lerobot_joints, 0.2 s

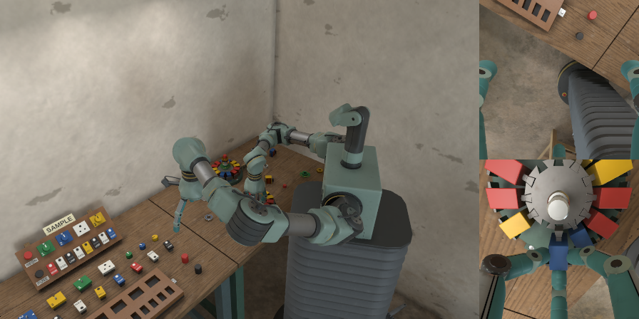R joints 76 41 -83 127 -139 115 77, 387 -161 87, 0 0 -100, -86 51 0, 19, tips 0 -19 146, 15 9 145, -13 7 145. L joints 127 42 -105 89 -107 126 -58, 490 262 380, 0 0 -100, 50 -86 0, 142, tips 0 82 147, 71 -41 147, -71 -41 147. Torso joints 377. Base. Camera 144 1078 1159, 20 -81 -55, -97 -23 -2
{"right_j1.pos": 75.6, "right_j2.pos": 41.2, "right_j3.pos": -83.4, "right_j4.pos": 126.9, "right_j5.pos": -139.1, "right_j6.pos": 115.2, "right_j7.pos": 76.7, "right_grip.pos": 13, "right_thumb_x.pos": 0.0, "right_thumb_y.pos": -19.2, "right_thumb_z.pos": 145.7, "right_index_x.pos": 15.1, "right_index_y.pos": 9.0, "right_index_z.pos": 145.0, "right_middle_x.pos": -13.0, "right_middle_y.pos": 7.5, "right_middle_z.pos": 145.3, "left_j1.pos": 127.2, "left_j2.pos": 41.9, "left_j3.pos": -104.8, "left_j4.pos": 88.7, "left_j5.pos": -107.4, "left_j6.pos": 126.1, "left_j7.pos": -58.3, "left_grip.pos": 100, "left_thumb_x.pos": 0.0, "left_thumb_y.pos": 82.0, "left_thumb_z.pos": 146.6, "left_index_x.pos": 71.1, "left_index_y.pos": -41.0, "left_index_z.pos": 146.5, "left_middle_x.pos": -71.1, "left_middle_y.pos": -41.0, "left_middle_z.pos": 146.5, "t1.pos": 377.0, "forward.pos": 0.0, "left.pos": 0.0, "turn_left.pos": 0.0}

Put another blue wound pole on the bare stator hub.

{"right_j1.pos": 74.7, "right_j2.pos": 41.2, "right_j3.pos": -83.8, "right_j4.pos": 126.7, "right_j5.pos": -139.9, "right_j6.pos": 114.6, "right_j7.pos": 77.0, "right_grip.pos": 2, "right_thumb_x.pos": 0.0, "right_thumb_y.pos": -9.1, "right_thumb_z.pos": 141.5, "right_index_x.pos": 4.1, "right_index_y.pos": -1.8, "right_index_z.pos": 138.0, "right_middle_x.pos": -7.8, "right_middle_y.pos": 4.5, "right_middle_z.pos": 143.0, "left_j1.pos": 127.2, "left_j2.pos": 41.9, "left_j3.pos": -104.8, "left_j4.pos": 88.7, "left_j5.pos": -107.4, "left_j6.pos": 126.1, "left_j7.pos": -58.3, "left_grip.pos": 100, "left_thumb_x.pos": 0.0, "left_thumb_y.pos": 82.0, "left_thumb_z.pos": 146.6, "left_index_x.pos": 71.1, "left_index_y.pos": -41.0, "left_index_z.pos": 146.5, "left_middle_x.pos": -71.1, "left_middle_y.pos": -41.0, "left_middle_z.pos": 146.5, "t1.pos": 377.0, "forward.pos": 0.0, "left.pos": 0.1, "turn_left.pos": 0.0}
